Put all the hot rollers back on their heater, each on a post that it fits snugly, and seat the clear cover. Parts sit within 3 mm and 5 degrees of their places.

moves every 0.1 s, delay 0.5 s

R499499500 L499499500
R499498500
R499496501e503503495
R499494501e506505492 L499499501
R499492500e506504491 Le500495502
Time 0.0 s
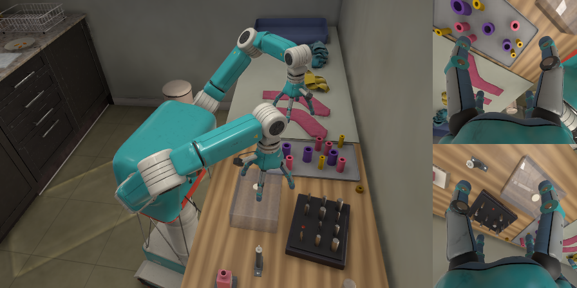C541 R526676407499600499540501591126t500427623i572500623m500572623r428500623e459637383 L560681498501600500459500409126t500573623i573500623m500427623r427500623e527641562

R499490500e505501493 Le500494501
R499488501e504499495 Le500492501
R498487501e505497495 Le500491502
R499485501e504495496 L500500500e501489502
R499483500e504493497 Le501487502
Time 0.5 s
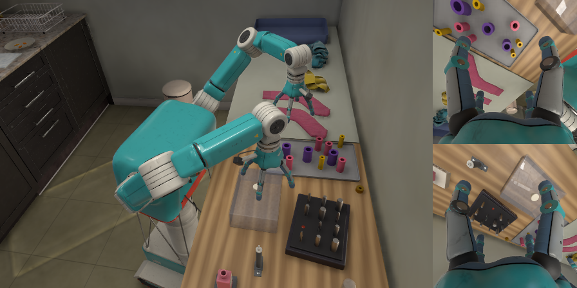C541 R526675407499600499540501591126t500427623i572500623m500572623r428500623e460638381 L560681498501600500459500409126t500573623i573500623m500427623r427500623e527640562

R499482500e504492497 Le501486502
R499481501e504490498 Le501485502
R499479501e504489499 Le501485502
R499478500e503488499 L499499501e501484501
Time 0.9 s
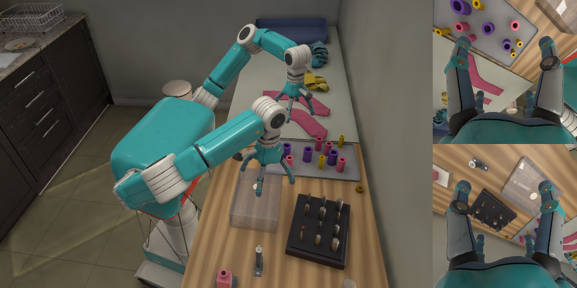C541 R526671407499600499541501591126t500427623i572500623m500572623r428500623e462638379 L560681498501600500459500409126t500573623i573500623m500427623r427500623e527637563

R499478500e503487499 Le501484501
R499477501e504486500 Le502483501
R499476501e504486500 Le502483500
R500476500e503485501 L499499500e502483500
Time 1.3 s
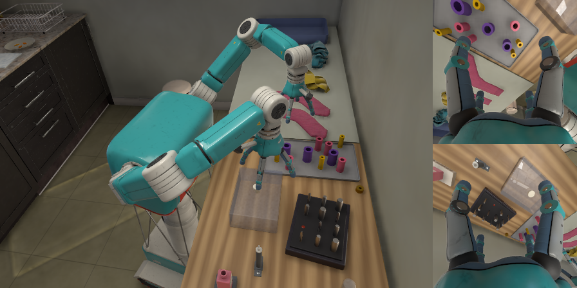C541 R526663407499600499541501591126t500427623i572500623m500572623r428500623e464634378 L560681498501600500459500409126t500573623i573500623m500427623r427500623e527631563

R499477500e503485501 Le502484499
R499476500e503486501 Le503485499
R499477500e504486501 Le503485499
R500477501e503484502 Le503484499
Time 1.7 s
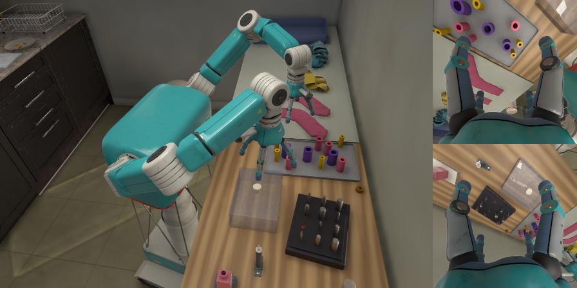C541 R526654407499600500541501591126t500427623i572500623m500572623r428500623e466628378 L560681498501600500459500409126t500573623i573500623m500427623r427500623e528624564

R499478501e501482502 Le503484498
R499478500e500481501 L499498501e503485498
R499480500e500481501 Le504485498
R500481501e499481500 Le504485497
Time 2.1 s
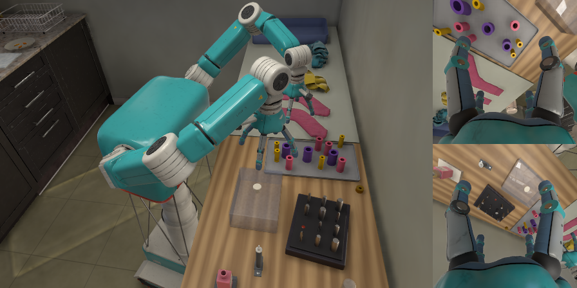C541 R526644407499600500541501591126t500427623i572500623m500572623r428500623e467622379 L560681498501600500459500409126t500573623i573500623m500427623r427500623e529617563

R499482501e499481499 Le504485497
R499483500e499483499 Le503487497
R499485500e499486500 Le503490498
R499488500e500489500 Le502492498
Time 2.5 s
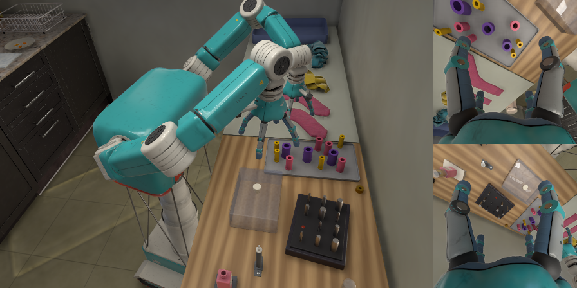C541 R526635407499600500541501591126t500427623i572500623m500572623r428500623e468614379 L560681498500600500459500409126t500573623i573500623m500427623r427500623e530610562

R499489501e500491500 L499497501e502493499
R499490500e500492501 Le501494499
R499492500e500494501
R499495501e500496500
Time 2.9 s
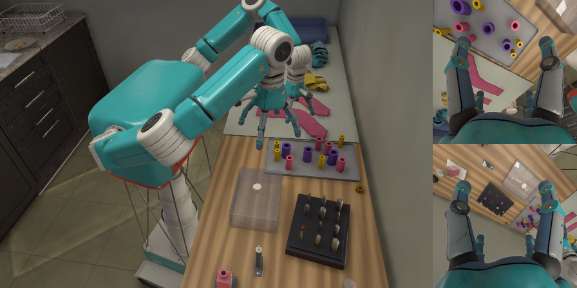C541 R526628407499600500541501591126t500427623i572500623m500572623r428500623e468606379 L560681498500600500459500409126t500573623i573500623m500427623r427500623e532603561

R499497501e500498500
hold
hold
hold
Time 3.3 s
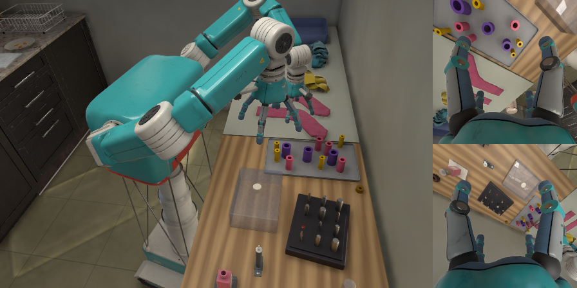C541 R526624407499600500541501591126t500427623i572500623m500572623r428500623e468602380 L560681498500600500459500409126t500573623i573500623m500427623r427500623e533600561

B498500498
B489500491
B476500480
R494496501 L495497501 B464501469
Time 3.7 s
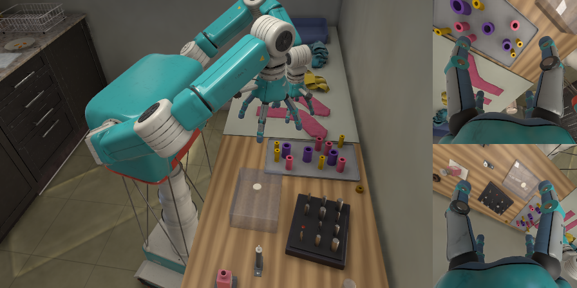C541 R526623407499600500541501591126t500427623i572500623m500572623r428500623e468601380 L560681498500600500459500409126t500573623i573500623m500427623r427500623e533600560

L495496501 B454500459
B445500451
R499499501 L500499500 B440500442
B437499437
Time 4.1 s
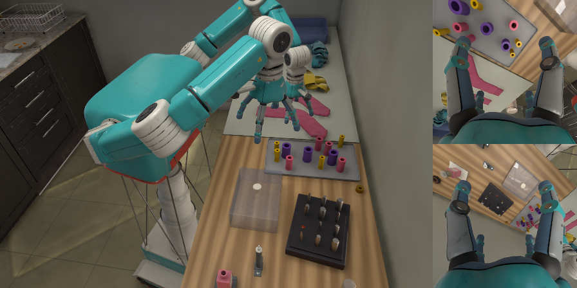C541 R523623407499600500542501591126t500427623i572500623m500572623r428500623e465601380 L558681497500600500458500409126t500573623i573500623m500427623r427500623e532600560

B438498434
B442498431
R501499499 B448498430
B458497436
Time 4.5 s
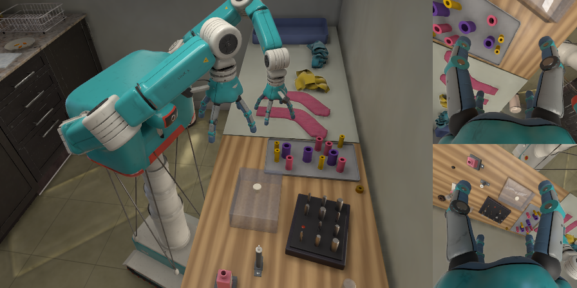C541 R496623409499600500551501586126t500427623i572500623m500572623r428500623e438601387 L540681495500600500449500414126t500573623i573500623m500427623r427500623e522600561

B470496445
B483496455
B496495463
R501500498 B509495469
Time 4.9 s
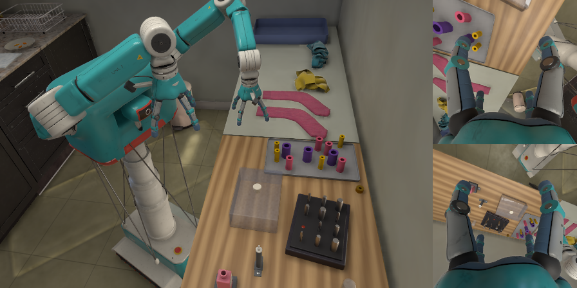C541 R463622416499600500561501579126t500427623i572500623m500572623r428500623e404601400 L517680496501600500439500421126t500573623i573500623m500427623r427500623e507600562

B520494469
B530494468
B538493466
B544493459
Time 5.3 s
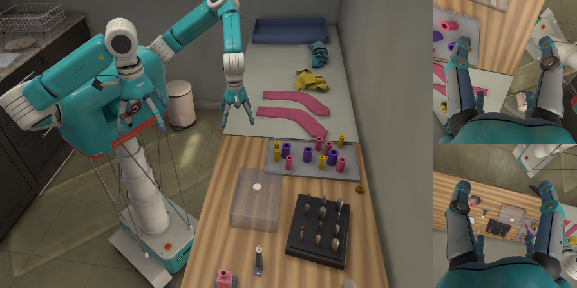C541 R445622417499600500568501573126t500427623i572500623m500572623r428500623e382601409 L506680492501600499432500427126t500573623i573500623m500427623r427500623e501600560

B548492452
B551490449
B551489450
B547488454
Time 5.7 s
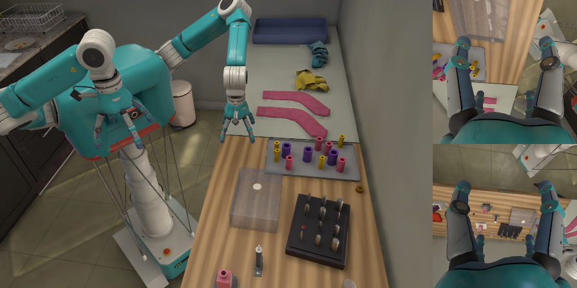C541 R436623402499600500578501562126t500427623i572500623m500572623r428500623e372601405 L508680467500600499422500438126t500573623i573500623m500427623r427500623e511600538

B541486463
R499498502 B535484476
B526483489
R501498503 L501498503 B515482502
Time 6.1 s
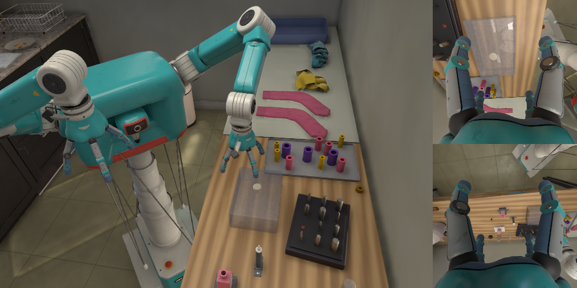C541 R425623378499600500589501545126t500427623i572500623m500572623r428500623e364601395 L509681427500600499411500455126t500573623i573500623m500427623r427500623e526600498

R500497504 L500497504
hold
hold
hold
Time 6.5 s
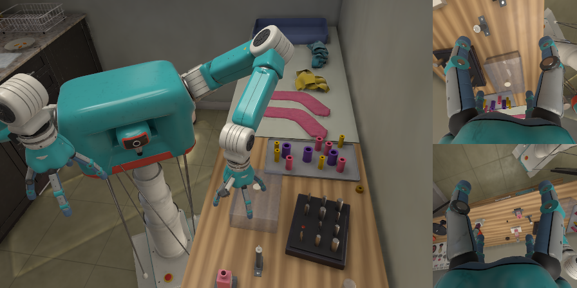C541 R414623361499600500595501530126t500427623i572500623m500572623r428500623e355601387 L504681395500600500405500470126t500573623i573500623m500427623r427500623e533600460

R498500498500500500500
L500499501
hold
hold
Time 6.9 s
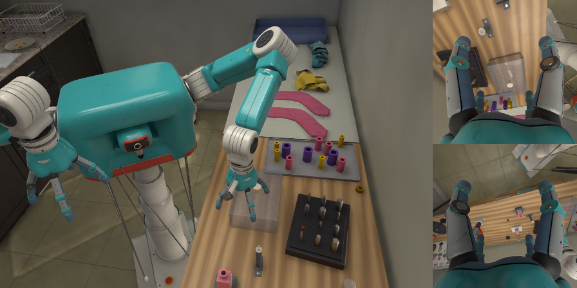C541 R417622359499600500595501532126t500427623i572500623m500572623r428500623e357601383 L507680395500600499405500468126t500573623i573500623m500427623r427500623e534600457

hold
hold
Le503503500 B500500500
Le509511500
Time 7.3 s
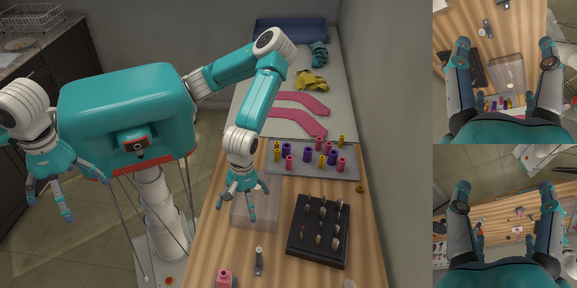C541 R417623358499600500595501532126t500427623i572500623m500572623r428500623e357601383 L507681395500600500405500468126t500573623i573500623m500427623r427500623e534600456

Le513518501
Le514522500
R499497503 L499498502e513522499
Le512522499
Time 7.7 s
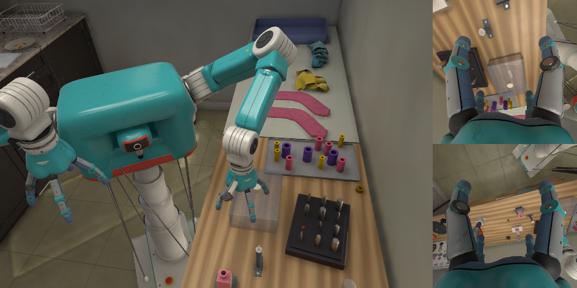C541 R417623358499600500595501532126t500427623i572500623m500572623r428500623e357601383 L507681394500600499405500468126t500573623i573500623m500427623r427500623e534600457

R499499500 Le511523498
Le510523498
Le509522498
Le508524497
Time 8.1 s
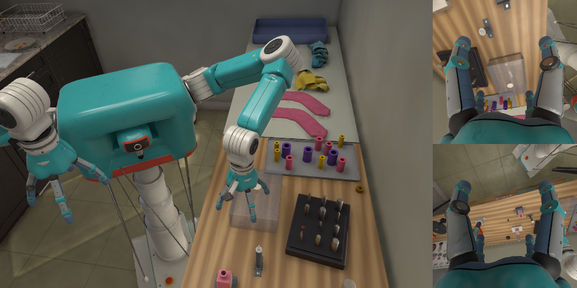C541 R417623358499600500595501532126t500427623i572500623m500572623r428500623e357601382 L507680395500600500405500468126t500573623i573500623m500427623r427500623e539606457

Le506519498
hold
L500498501
R500499501
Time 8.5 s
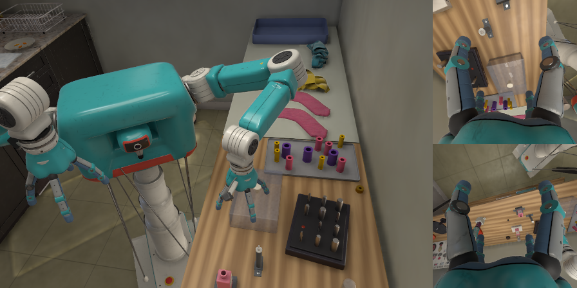C541 R417623358499600500595501532126t500427623i572500623m500572623r428500623e357601383 L507681395500600499405500468126t500573623i573500623m500427623r427500623e544616457

hold
L500499501
L503500504500499500500t500492500i491500500m500509500r509500500
L508501510500497500500t500488500i488500500m500512500r512500500
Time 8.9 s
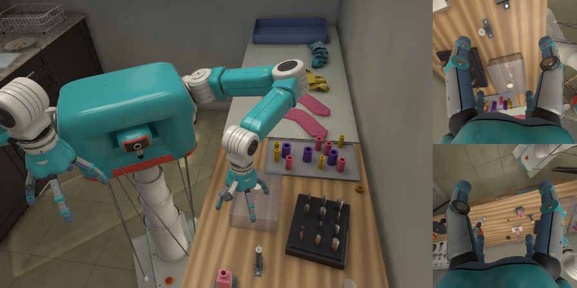C541 R417623358499600500595501532126t500427623i572500623m500572623r428500623e357601383 L507681394500600499405500468126t500573623i573500623m500427623r427500623e547623456

R500498502 L516504519500495500500t500489500i489500500m500511500r511500500
L525508528500492500500t500491499i490500499m500510499r510500499
L531511534500489500500t500493500i489500500m500511500r511500500
L534511538500488500500i489500500m500511500r511500500
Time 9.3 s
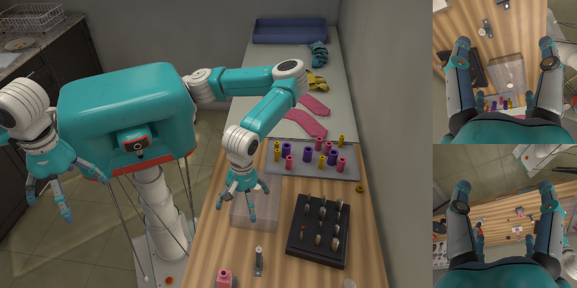C541 R417623358499600500595501532126t500427623i572500623m500572623r428500623e357601383 L507681395500600499405500468126t500573623i573500623m500427623r427500623e547623456

L535511539500487500500t500495500i488500500m500512500r512500500
L536511539500487500500t500494500i488500500m500512500r512500500
L536512539501488500500t500493500i488500500m500512500r512500500
L536512539501488500500t500492500i488500500m500512500r512500500
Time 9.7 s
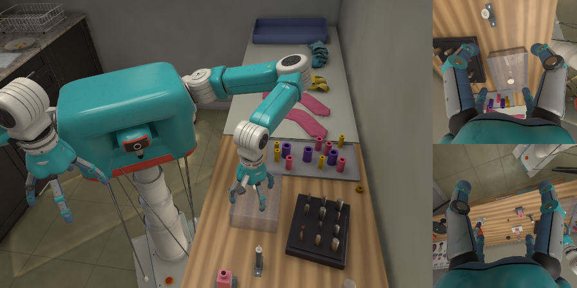C541 R417623358499600500595501532126t500427623i572500623m500572623r428500623e357601383 L515684403500600499409500459103t500559623i558500623m500442623r442500623e551624464

L536512538500487500500t500491500i488500500m500512500r512500500
L536511539500487499500t500491500i488500500m500512500r512500500
L536511539500488499500t500489500i488500500m500512500r512500500
L535511538500488500500t500488500i495500500m500506500r506500500
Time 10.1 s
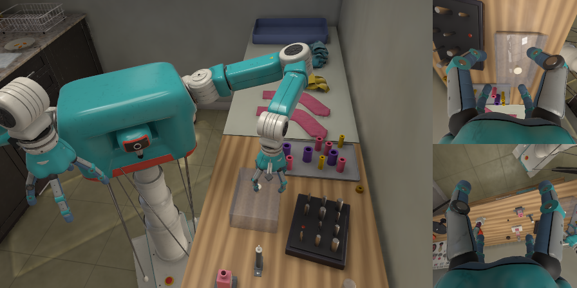C541 R417623358499600500595501532126t500427623i572500623m500572623r428500623e357601383 L531689420500600499418499443083t500552623i545500623m500455623r455500623e556625485

L535512538500488500500t500488500i494500500m500506500r506500500
L536512538500488500500t500488500i496500500
L536511539501487500500t500496499i491500498m500509498r509500498
L536511539501487500500t500486494i476500489m500524489r524500489e491499520
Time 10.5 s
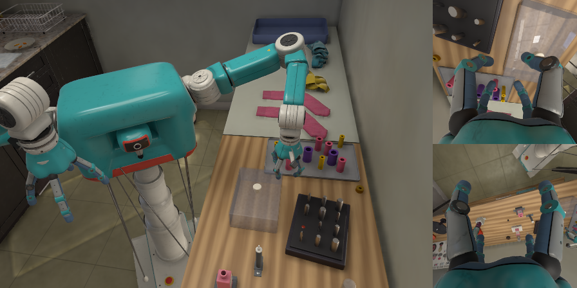C541 R417623358499600500595501532126t500427623i572500623m500572623r428500623e357601383 L547695436500600500430500428060t500542623i532500623m500468623r468500623e555625505

L536512538500488500500t500496499i494500498m500506498r506500498
L536512537500488500500t500486495i485500492m500515492r515500492
L535512538500488499500t500503503i513500505m500487505r487500505
L535511537500488499500
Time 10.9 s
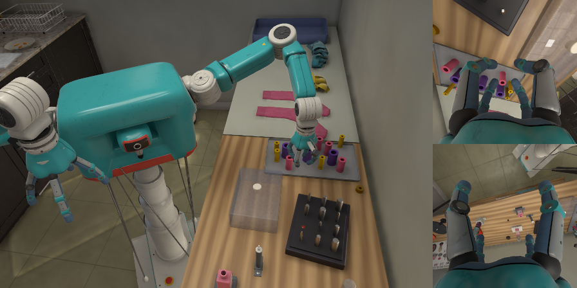C541 R417623358499600500595501532126t500427623i572500623m500572623r428500623e357601383 L563701452500600500445500417039t500528623i525500623m500475623r475500623e551623519

L535511537500488500500
L534511537500488500500
L534512536500488499500
L533512535500488499500
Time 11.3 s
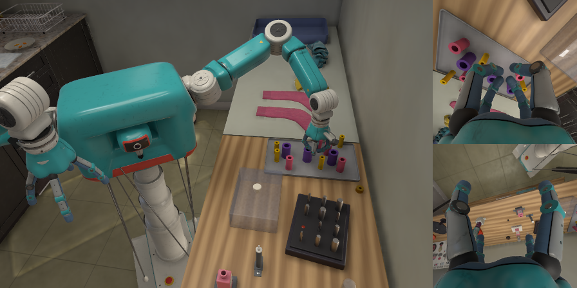C541 R417623358499600500595501532126t500427623i572500623m500572623r428500623e357601383 L579706469500600500461500408014t500518620i510500618m500490618r490500618e547622526

L533512535500489500500
L533512535500489500500
L532512534500489500500
L531512532501489500500
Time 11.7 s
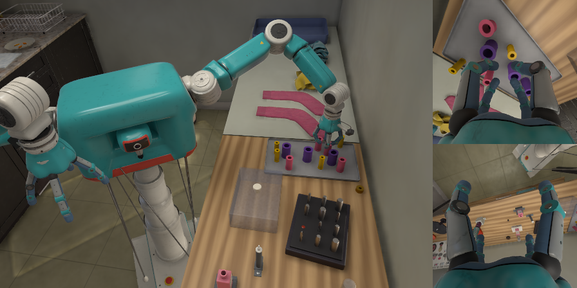C541 R417623358499600500595501532126t500427623i572500623m500572623r428500623e357601383 L594712484500600500479500402033t500523623i523500623m500477623r477500623e547622527

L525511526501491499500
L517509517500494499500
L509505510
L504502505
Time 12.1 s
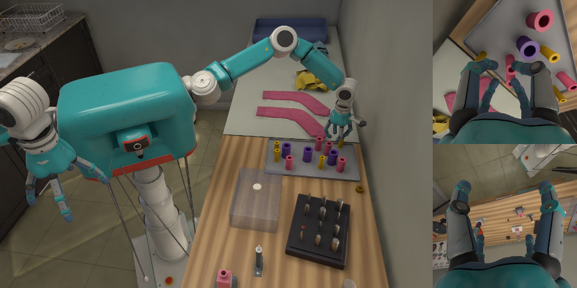C541 R417623358499600500595501532126t500427623i572500623m500572623r428500623e357601383 L608718499499600500496500400033t500523623i524500623m500476623r476500623e550625522

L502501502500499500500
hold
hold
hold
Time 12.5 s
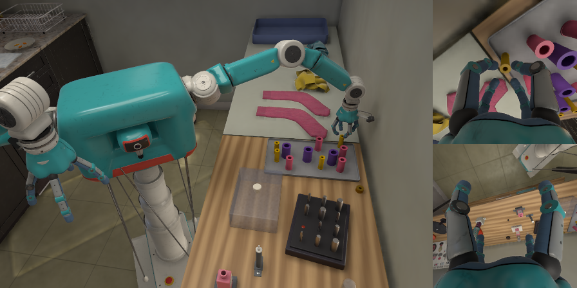C541 R417623358499600500595501532126t500427623i572500623m500572623r428500623e357601383 L618723509500600500507500400033t500523623i524500623m500476623r476500623e555632514

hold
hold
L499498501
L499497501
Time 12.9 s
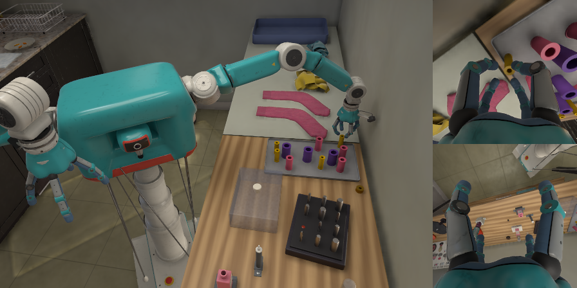C541 R417623358499600500595501532126t500427623i572500623m500572623r428500623e357601383 L619723510500600500508500400033t500523623i524500623m500476623r476500623e556633512

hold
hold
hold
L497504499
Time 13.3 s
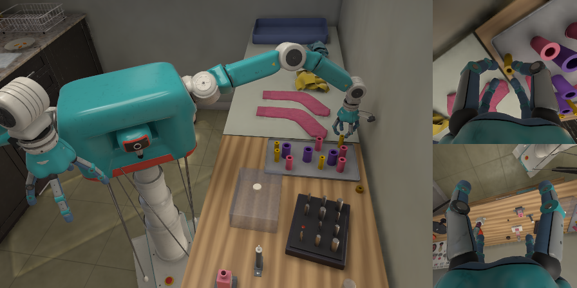C541 R417623358499600500595501532126t500427623i572500623m500572623r428500623e357601383 L619723510500600500508500400033t500523623i524500623m500476623r476500623e556633512

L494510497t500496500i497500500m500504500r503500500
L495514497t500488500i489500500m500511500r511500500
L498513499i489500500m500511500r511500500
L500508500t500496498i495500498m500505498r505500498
